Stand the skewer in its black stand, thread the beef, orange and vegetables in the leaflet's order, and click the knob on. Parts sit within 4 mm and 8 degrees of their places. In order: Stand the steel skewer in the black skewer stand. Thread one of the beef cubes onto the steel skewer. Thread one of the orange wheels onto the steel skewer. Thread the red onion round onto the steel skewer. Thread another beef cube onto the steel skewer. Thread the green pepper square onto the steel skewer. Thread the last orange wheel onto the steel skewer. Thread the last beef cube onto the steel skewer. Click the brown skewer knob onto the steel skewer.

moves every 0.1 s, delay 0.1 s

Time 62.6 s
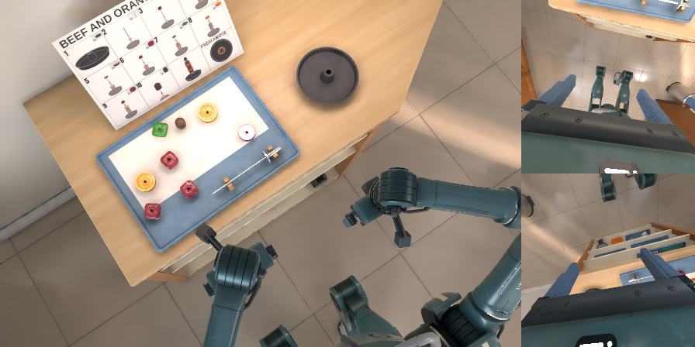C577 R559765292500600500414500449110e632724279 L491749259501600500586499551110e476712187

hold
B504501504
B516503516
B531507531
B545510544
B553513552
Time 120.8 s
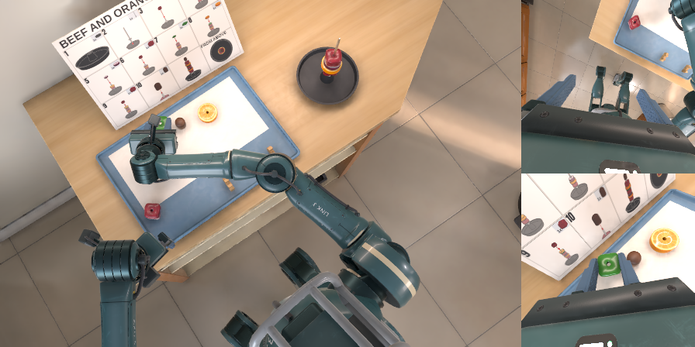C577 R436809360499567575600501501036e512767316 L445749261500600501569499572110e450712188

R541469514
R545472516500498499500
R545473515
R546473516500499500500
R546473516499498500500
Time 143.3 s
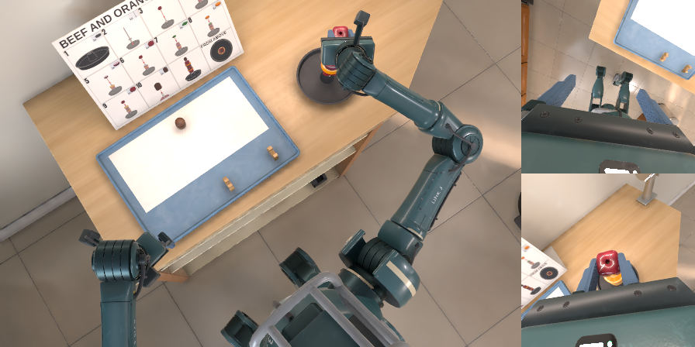C577 R546768397498566575600500503034e609765329 L445749261500600500569499572110e450712188

R500525500
R500527500
R500523499
R500516499499500500500
R500508500
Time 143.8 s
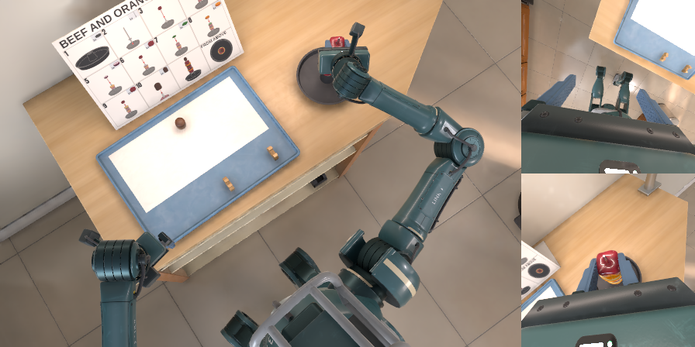C577 R546780397498567574600500503034e612770328 L445749261500600500569499572110e450712188

hold
R500500500500500500500
hold
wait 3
R500499500500500500518
R500497500
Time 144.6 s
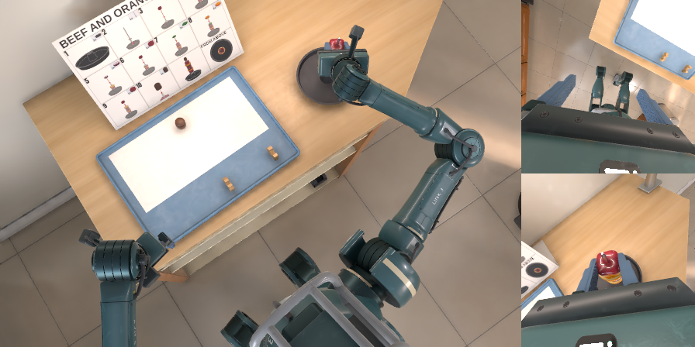C577 R546781397498567574600500502035e612770328 L445749261500600500569499572110e450712188

R500492497
R500488491
R499489477
R496494465
R484501464
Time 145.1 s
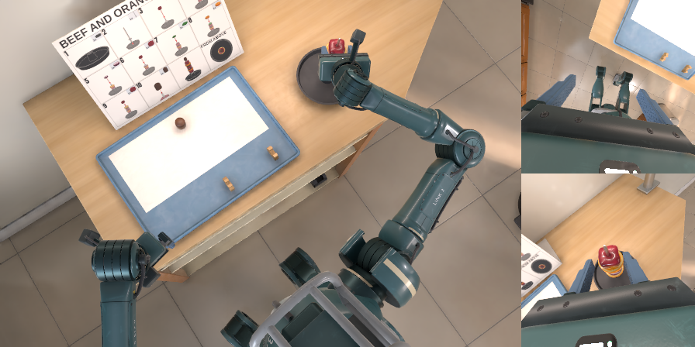C577 R546776388498567574600500503052e613770327 L445749261500600500569499572110e450712188

R469508470
R457513479
R451516486e466476514
R449517489e461474513
R449517490
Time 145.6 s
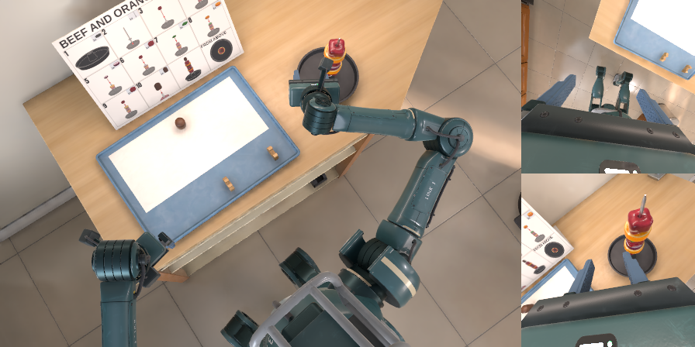C577 R524782377499567574600500502052e599760333 L445749261500600500569499572110e450712188

R450517489
R450517489
R450516489
R449516490
R449517490e448494500
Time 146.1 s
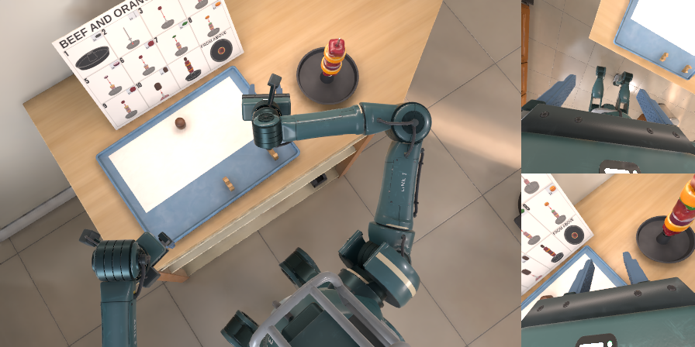C577 R497791372499567574600500502052e573754338 L445749261500600500569499572110e450712188

R449517490
R450516489
R450516489
R449516490
R449516490
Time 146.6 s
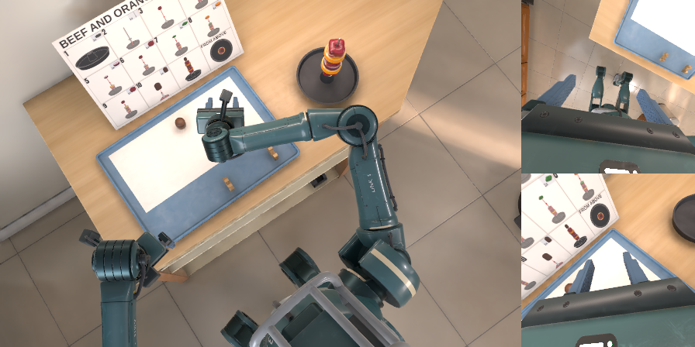C577 R470800367499567574600500502052e545755335 L445749261500600500569499572110e450712188

R450516490
R451516490
R459513492
R469509494
R482505497
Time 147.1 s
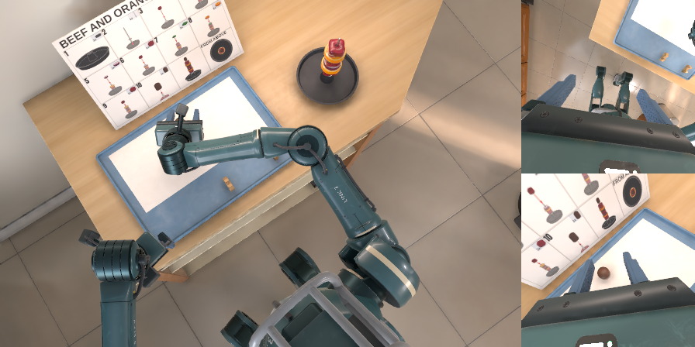C577 R447808362499567574600500502052e523762325 L445749261500600500569499572110e450712188

R491503498
R497501500
hold
hold
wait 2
R500510500500500500492
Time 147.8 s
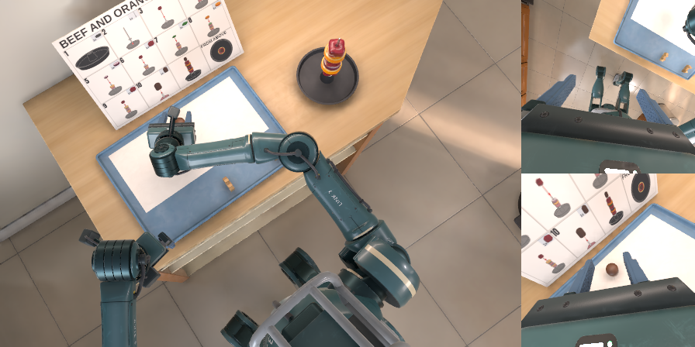C577 R445809361498567574600500502052e521763324 L445749261500600500569499572110e450712188

R501521500
R501527500
R500524500
R500519500e497506499
R500514500
